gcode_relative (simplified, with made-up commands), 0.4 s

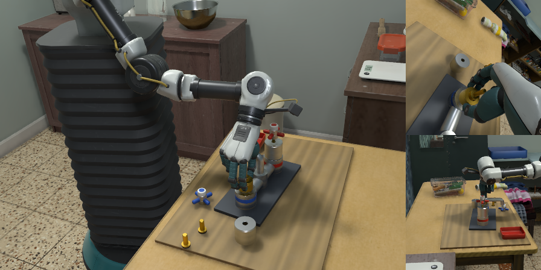R 455 -455 90, 0 0 -100, -38 -92 0, 30, tips 16 24 124, 24 69 125, 6 69 125, -10 40 60, -21 40 54. Base. Camera 512 -1253 682, -16 85 -50, 99 15 -7

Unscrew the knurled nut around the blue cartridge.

G91 G1 X0.6 Y0.3 Z0.1 A-0.1 B-0.4 C43.4 S15.4
M100 (thumb) -1.2 -0.3 0.7
M100 (ring) 0.1 1.0 -1.5
M100 (little) -0.4 1.5 -2.8
